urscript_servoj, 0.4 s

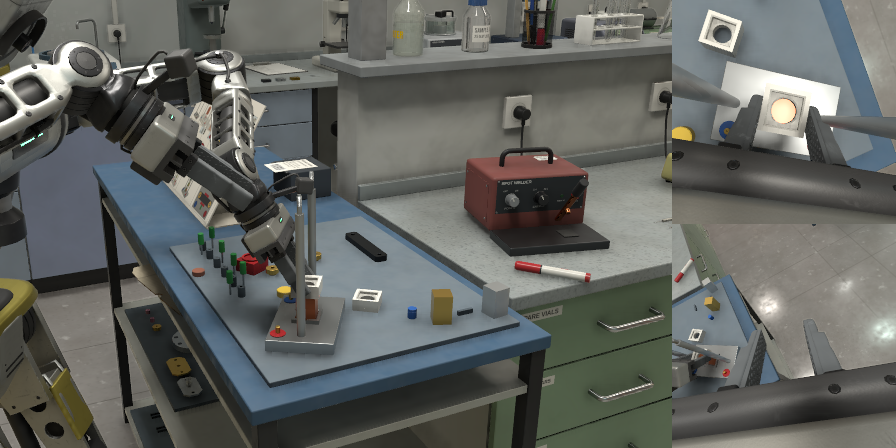R joints 121 73 -93 129 -105 70 52, 460 -243 342, 77 14 -62, 17 -98 0, 41. L joints 99 25 -113 107 -122 66 91, 499 59 94, 53 -3 -85, -6 -100 0, 44. Torso joints 433. Base. Camera 618 -1064 607, -6 94 -34, 100 6 0
servoj([2.1121, 1.2708, -1.6210, 2.2576, -1.8309, 1.2225, 0.9015]) # right
rq_move(160) # right
servoj([1.7226, 0.4292, -1.9650, 1.8728, -2.1298, 1.1558, 1.5831]) # left
rq_move(152) # left
set_torso([0.433])
set_base([0.000, 0.000, 0.0000])

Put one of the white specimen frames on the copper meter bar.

rq_move(117) # left
set_base([0.000, 0.000, 0.0001])
